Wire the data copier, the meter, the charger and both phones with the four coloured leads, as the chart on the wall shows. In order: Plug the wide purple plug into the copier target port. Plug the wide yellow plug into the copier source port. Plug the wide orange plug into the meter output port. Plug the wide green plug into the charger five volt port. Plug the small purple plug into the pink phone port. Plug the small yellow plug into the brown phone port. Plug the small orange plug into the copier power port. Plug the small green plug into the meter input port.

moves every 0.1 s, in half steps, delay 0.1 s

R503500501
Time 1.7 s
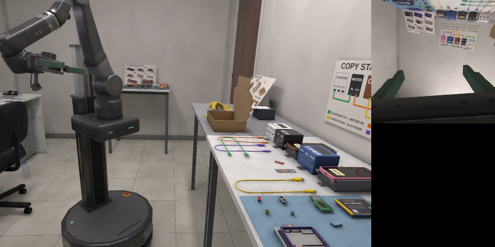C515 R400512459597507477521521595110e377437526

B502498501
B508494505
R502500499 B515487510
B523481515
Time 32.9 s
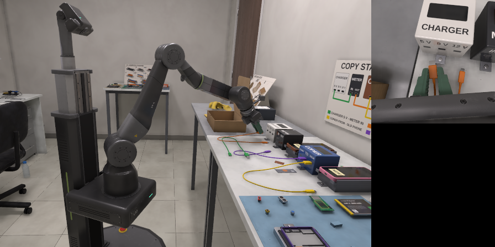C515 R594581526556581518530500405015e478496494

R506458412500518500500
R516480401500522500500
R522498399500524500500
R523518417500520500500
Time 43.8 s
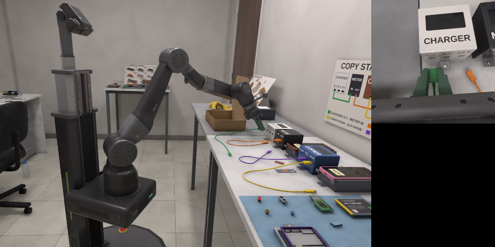C515 R599583534556583504507500400015e485502503

hold
hold
R506498498
R516498501500500498500
R520500501
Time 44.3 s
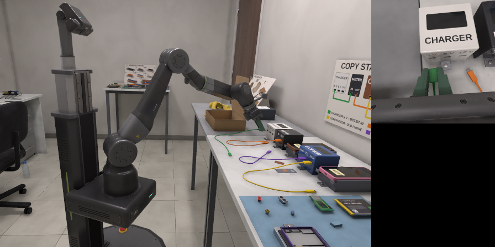C515 R600584533556583504507500400015e487503503

R518500501
R518500499
R520500501
R516502501
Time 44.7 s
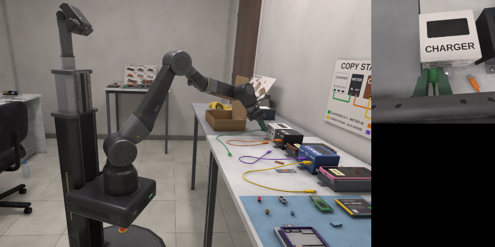C515 R604584534555583503507500400015e489505504

hold
R500498498
R490494498
hold
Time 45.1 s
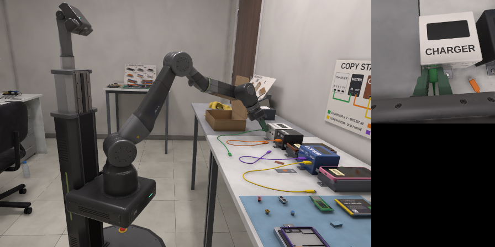C515 R604584534556583504507500400015e489505504

R490494498
hold
hold
R498496498
R504498498
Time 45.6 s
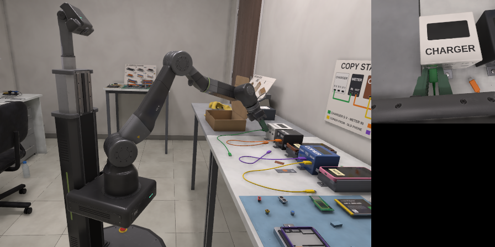C515 R604584534556583504507500400015e489505504

R510502498
R516504501
R516504501
R514504501
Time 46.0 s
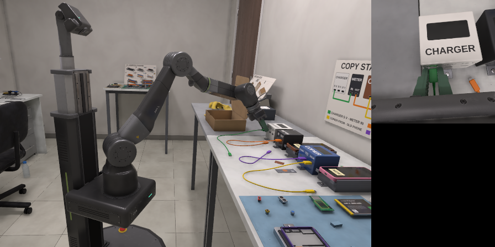C515 R604584534555583503507500400015e490506505

R506502498
R496498498
hold
R496498498
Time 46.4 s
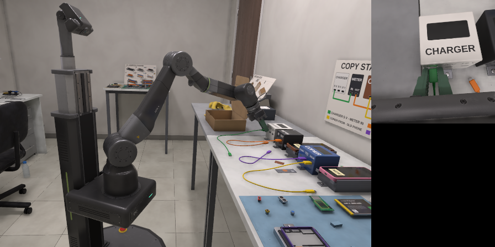C515 R604584534556583504507500400015e489505504

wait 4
R496496498
R494496498
hold
hold
R494496498500500500510
R494496498500500500507
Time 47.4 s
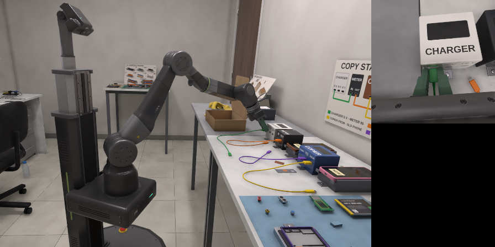C515 R604584534557582504507500400015e489504504

hold
hold
R496500500
R494500500
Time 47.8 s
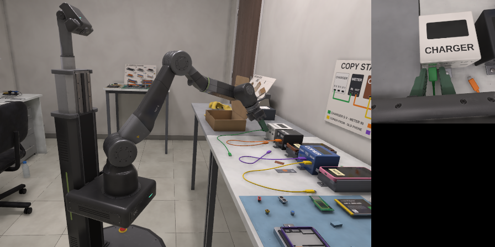C515 R604584534556582504507500400022e488504504

R492498500500500500478
hold
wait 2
R500498498
R510502500
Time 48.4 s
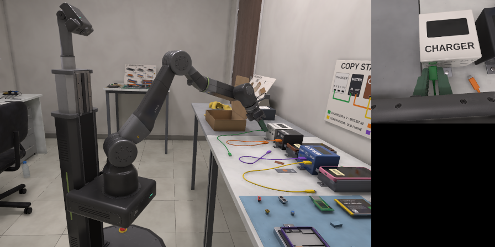C515 R603584534556582504507500400015e488504504

R514504501
hold
R506502500
R494498498
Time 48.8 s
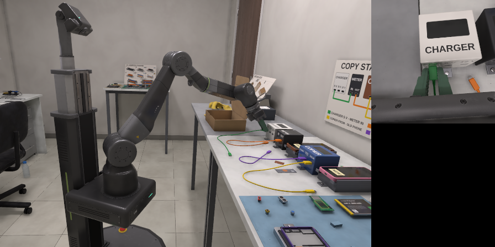C515 R604584534556583503507499400015e489505504

R490496498
R490496498
hold
hold
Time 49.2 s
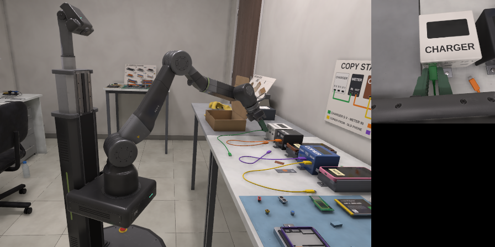C515 R604584534557582504507500400015e488504504

R490496498500500502510
hold
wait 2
R496486494
R493466486
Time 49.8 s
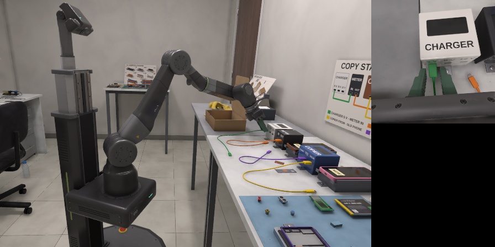C515 R602584534556583504507500400025e487503503

R483450465500498500500
R475450439500492500500
R469464419500480500500
R470484409500466500500
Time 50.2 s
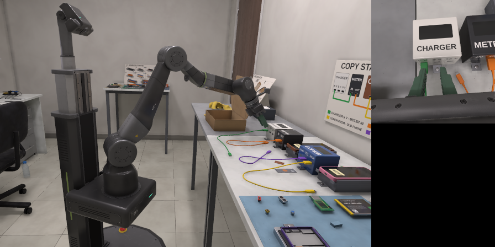C515 R598574524556583507512500401025e480497495

R472500405500458498500
R474506403500454498500
R472504403500454500497
R472502403500454500500
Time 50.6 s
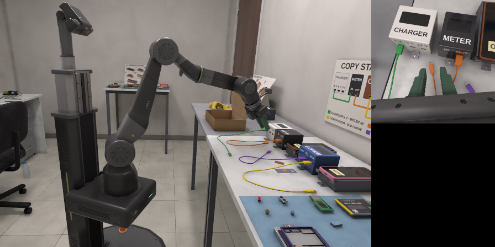C515 R592575503552582524543500409025e475493483

R470504405500454500500
R472504407500456500500
R475504419500460498500
R481502437500470498500
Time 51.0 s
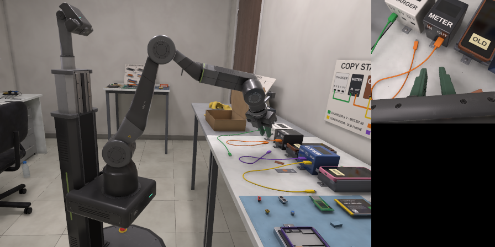C515 R586576481541581542572500431022e477493473

R486502461500482500500
R493500484
R498498498500498500500
hold
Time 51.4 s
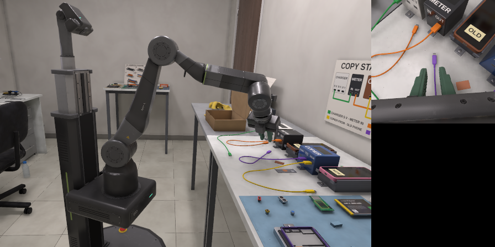C515 R584576476537581546578500437022e478494470

R498500500
R502508504500502500500
R509524512500504500500
R515538521498506500500
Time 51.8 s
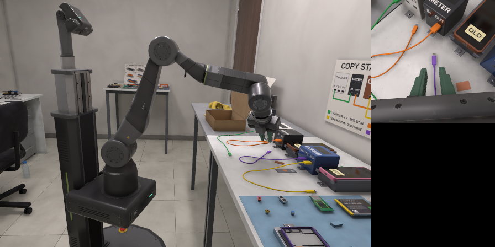C515 R586580477538581545577500436022e479495470

R521546523498508500500
R521546525500508500500
R517542523
R513532517
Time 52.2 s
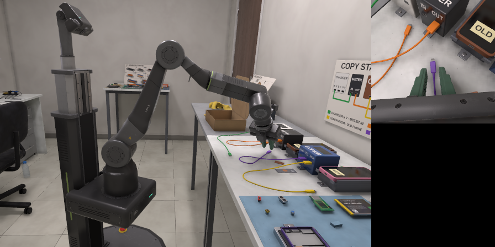C515 R590589482539581543574500433022e485498473

R509522512
R506512508
hold
R498500500
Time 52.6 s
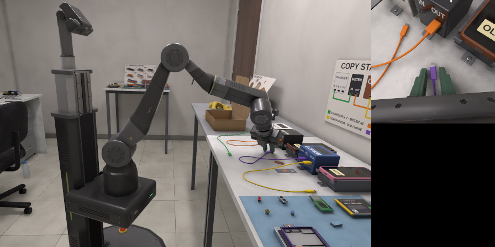C515 R592592484539581543574500433022e488499473

R498498498500500500478
hold
hold
hold
hold
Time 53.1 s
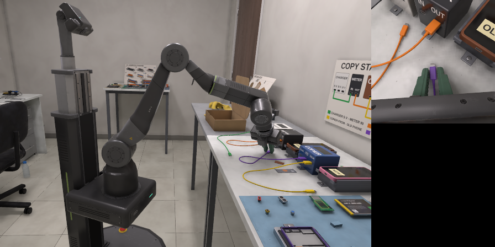C515 R592592484539581543574500433011e488499473

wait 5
R500498502
hold
hold
hold
R498472500
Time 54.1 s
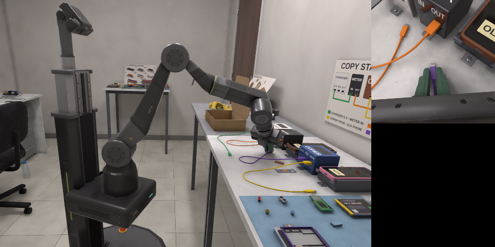C515 R592592484539582543574500433011e488499473

R498444498
R498426488500504500500
R503424474500508500500
R508442446500518500500
